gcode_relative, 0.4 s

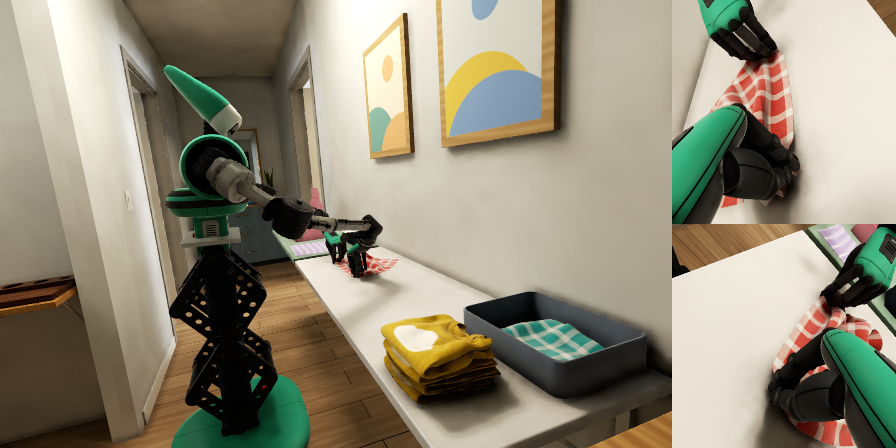R 468 -146 17, 1 -1 -100, -19 98 -1, 0, tips 16 42 124, 22 49 124, 8 52 126, -13 47 122, -27 49 109. L 452 86 16, 1 -1 -100, -26 97 -1, 0, tips 10 -42 124, 21 -46 124, 3 -52 126, -13 -47 122, -28 -49 109. Base. Camera 70 -1270 408, 28 95 -16, 95 -30 -9

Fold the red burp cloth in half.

T1 G91 G1 X0.2 Y0.0 Z-0.4
T2 G91 G1 X-0.4 Y-0.1 Z-0.2 A0.0 B0.0 C0.0 S0.5
